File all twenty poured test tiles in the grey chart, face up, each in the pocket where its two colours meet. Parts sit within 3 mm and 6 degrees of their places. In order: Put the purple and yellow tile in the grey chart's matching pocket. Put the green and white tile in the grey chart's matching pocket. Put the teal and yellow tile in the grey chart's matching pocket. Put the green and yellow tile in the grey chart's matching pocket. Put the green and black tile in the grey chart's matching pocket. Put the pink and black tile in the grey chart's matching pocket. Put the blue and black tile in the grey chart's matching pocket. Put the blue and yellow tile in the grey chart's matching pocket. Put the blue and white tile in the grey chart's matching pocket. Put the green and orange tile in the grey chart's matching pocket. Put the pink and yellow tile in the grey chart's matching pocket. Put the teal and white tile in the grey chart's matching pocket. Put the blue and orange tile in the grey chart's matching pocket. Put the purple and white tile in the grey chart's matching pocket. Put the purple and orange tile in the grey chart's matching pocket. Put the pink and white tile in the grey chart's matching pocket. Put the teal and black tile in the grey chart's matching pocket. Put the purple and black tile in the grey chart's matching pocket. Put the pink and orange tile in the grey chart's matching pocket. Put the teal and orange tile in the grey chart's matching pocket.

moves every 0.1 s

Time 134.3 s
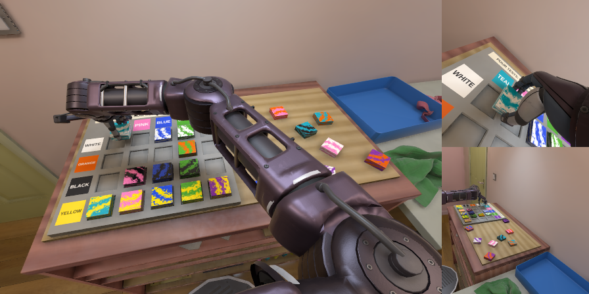C550 R421606356501600499483501599047t514509605i520568605m505568605r491535547l482535542e494557322 E469550

R475509493t500519497r500501500
R484508495e479479487
R491506497
R498501500
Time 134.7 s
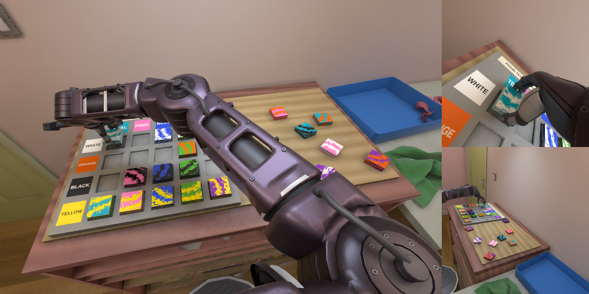C550 R415609355500600500483500599047t513509605i520568605m505568605r492536547l482535542e485553317 E469549

Re495488495
R500500500
hold
Re497485497
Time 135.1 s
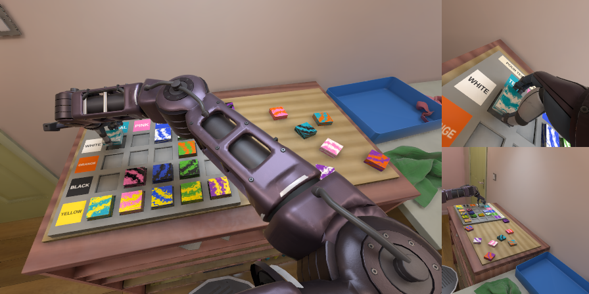C550 R414610355500600500483500599047t513509605i520568605m505568605r492536547l482535542e484553317 E469550

hold
R501502499
R501507499
R501510499
R500510499
